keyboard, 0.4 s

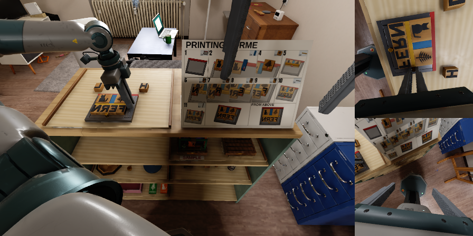R 138 138 196, 0 100 0, 83 0 -56, 128. L -189 433 483, 14 99 0, 1 0 100, 12. Base. Camera 471, 0 73 68, 100 0 0

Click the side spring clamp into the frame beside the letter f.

R> s1 L> f12 s1 x4
